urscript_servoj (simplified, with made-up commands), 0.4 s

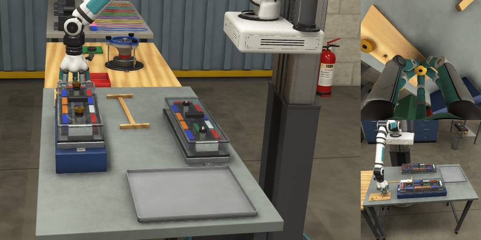R joints 4 68 67 0 45 -94, 716 -43 888, 0 0 -100, -1 100 0, 22, tips 0 -19 146, 17 -6 145, 11 15 146, -11 16 146, -18 -6 146. Torso joints 836. Base. Camera 567 2098 1583, -11 -93 -35, -99 10 5
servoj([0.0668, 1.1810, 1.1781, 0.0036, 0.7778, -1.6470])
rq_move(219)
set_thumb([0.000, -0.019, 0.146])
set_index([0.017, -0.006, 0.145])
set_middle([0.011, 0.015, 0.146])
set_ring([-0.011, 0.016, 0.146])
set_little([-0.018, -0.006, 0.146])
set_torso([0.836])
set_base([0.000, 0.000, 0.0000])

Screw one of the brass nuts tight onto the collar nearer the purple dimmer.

servoj([0.0246, 0.9164, 1.5099, 0.0029, 0.7093, -1.8033])
rq_move(243)
set_thumb([0.000, -0.009, 0.141])
set_index([0.006, -0.001, 0.139])
set_middle([0.003, 0.004, 0.138])
set_ring([-0.004, 0.004, 0.139])
set_little([-0.006, -0.002, 0.139])
set_base([0.000, 0.000, 0.0001])
